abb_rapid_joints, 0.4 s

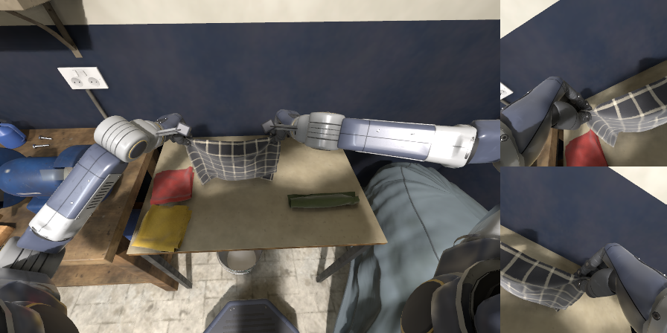R joints 44 98 -100 107 42 -50 89, 570 -106 1091, 28 22 -94, 96 0 28, 0, tips 16 39 125, 25 48 125, 3 48 126, -13 47 121, -28 49 109. L joints 50 57 -67 108 35 -70 45, 569 160 1091, 28 -22 -94, -96 -1 -28, 0, tips 14 -40 125, 22 -51 126, 2 -47 126, -12 -47 122, -27 -49 110. Torso joints 647. Base. Head -3 50. Camera 110 -4 1504, 64 -3 -77, -5 -100 0
T_ROB_R: MoveAbsJ [44.5,98.1,-100.0,106.6,41.5,-49.6,89.1], vmax, fine, tool0;
T_ROB_R: g_MoveTo 0.0;
T_ROB_R: Set_thumb [15.8,38.9,124.7];
T_ROB_R: Set_index [25.3,47.7,124.8];
T_ROB_R: Set_middle [3.0,48.0,125.9];
T_ROB_R: Set_ring [-12.6,47.2,121.5];
T_ROB_R: Set_little [-27.8,49.1,108.7];
T_ROB_L: MoveAbsJ [49.9,57.4,-67.3,107.7,34.7,-70.1,44.6], vmax, fine, tool0;
T_ROB_L: g_MoveTo 0.0;
T_ROB_L: Set_thumb [14.4,-39.9,124.9];
T_ROB_L: Set_index [22.0,-50.8,125.8];
T_ROB_L: Set_middle [2.1,-47.3,125.6];
T_ROB_L: Set_ring [-12.4,-47.3,121.8];
T_ROB_L: Set_little [-27.1,-49.3,109.6];
Set_torso [647.1];
Set_base [0.0,0.0,0.0];
Set_head [-3.1,49.9];

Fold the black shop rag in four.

T_ROB_R: MoveAbsJ [45.6,96.7,-101.3,111.4,41.8,-53.2,90.2], vmax, fine, tool0;
T_ROB_R: Set_thumb [18.0,62.3,115.3];
T_ROB_R: Set_index [19.6,35.8,119.9];
T_ROB_R: Set_middle [4.5,40.7,121.9];
T_ROB_R: Set_ring [-12.5,46.9,121.2];
T_ROB_R: Set_little [-27.7,49.9,108.7];
T_ROB_L: MoveAbsJ [53.1,54.1,-70.3,112.9,33.8,-74.7,45.1], vmax, fine, tool0;
T_ROB_L: Set_thumb [17.5,-64.0,114.7];
T_ROB_L: Set_index [19.7,-36.8,120.0];
T_ROB_L: Set_middle [4.3,-40.3,121.9];
T_ROB_L: Set_ring [-12.4,-47.6,121.9];
T_ROB_L: Set_little [-27.5,-49.6,109.6];
Set_base [-0.1,0.2,0.0];
